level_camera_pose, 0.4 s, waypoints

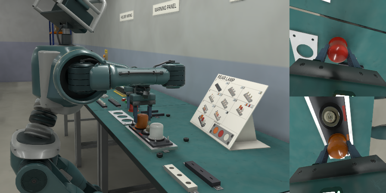R -3 357 1288, 0 100 0, -93 0 -37, 55. L -59 387 1702, 0 100 0, 93 0 37, 55. Base. Camera 419, 0 19 98, 100 -2 0
R499589572500600500407500463055 L485597675500600500593500537055 B500500500

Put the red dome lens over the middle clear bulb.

R499590572500600500407500464066 L485597676500600500592500538053
